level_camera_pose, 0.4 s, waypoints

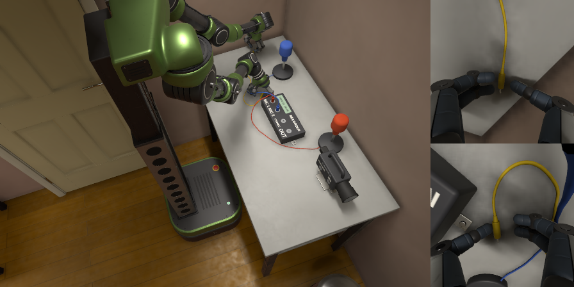R 124 1281 1061, 0 100 0, -91 0 41, 32, tips 0 -24 131, 12 25 133, -12 26 133. L 112 1262 1396, 0 100 0, -72 0 69, 22, tips 0 20 129, 12 -19 130, -12 -19 130. Base. Camera 2134, -8 85 52, 100 9 0
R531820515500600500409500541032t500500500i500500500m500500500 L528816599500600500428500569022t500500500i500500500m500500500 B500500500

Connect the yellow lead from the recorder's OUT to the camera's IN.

R531821515500600501409500541007t500512493i500487494m500487494 L528821599500600500428500569021m500499500 B499500500
